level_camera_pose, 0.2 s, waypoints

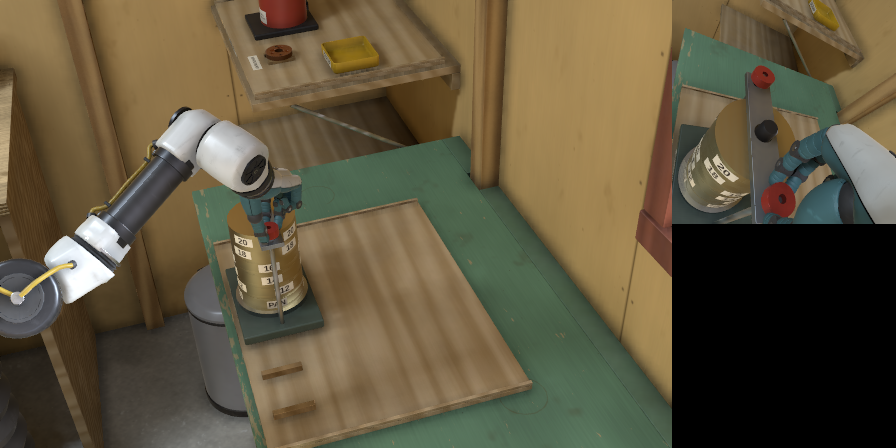R -159 792 1059, 0 100 -1, 27 1 96, 22, tips 14 29 125, 25 65 126, 6 67 126, -10 40 63, -21 39 57. Base. Camera 1820, -4 60 80, 100 7 0
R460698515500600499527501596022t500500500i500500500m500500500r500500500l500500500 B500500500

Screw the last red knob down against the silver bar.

R460698515499600500588501547008t503518495i498491497m500490496r500500496l501500498
